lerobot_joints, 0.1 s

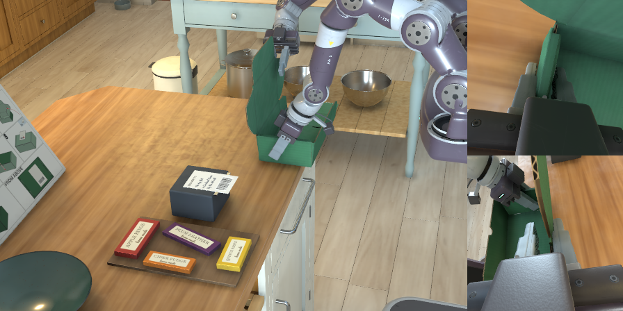R joints 7 53 5 72 -120 -77 53, 560 -62 185, -4 86 -51, 100 3 -3, 22. L joints -11 36 22 107 23 -14 -11, 510 120 33, 47 0 -88, 3 -100 1, 24. Torso joints 786. Base. Camera 65 1664 983, 30 -81 -51, -95 -32 -5
{"right_j1.pos": 7.2, "right_j2.pos": 53.3, "right_j3.pos": 4.8, "right_j4.pos": 71.8, "right_j5.pos": -120.0, "right_j6.pos": -77.4, "right_j7.pos": 52.7, "right_grip.pos": 23, "left_j1.pos": -11.4, "left_j2.pos": 36.0, "left_j3.pos": 22.0, "left_j4.pos": 107.1, "left_j5.pos": 23.2, "left_j6.pos": -14.0, "left_j7.pos": -10.7, "left_grip.pos": 25, "t1.pos": 786.2, "forward.pos": 0.0, "left.pos": 0.0, "turn_left.pos": 0.0}

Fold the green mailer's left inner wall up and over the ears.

{"right_j1.pos": 7.1, "right_j2.pos": 53.0, "right_j3.pos": 4.6, "right_j4.pos": 71.8, "right_j5.pos": -120.4, "right_j6.pos": -77.6, "right_j7.pos": 52.8, "right_grip.pos": 32, "left_j1.pos": -11.7, "left_j2.pos": 36.3, "left_j3.pos": 21.8, "left_j4.pos": 107.4, "left_j5.pos": 25.1, "left_j6.pos": -15.1, "left_j7.pos": -12.2, "left_grip.pos": 16, "t1.pos": 786.2, "forward.pos": 0.2, "left.pos": 0.0, "turn_left.pos": 0.0}
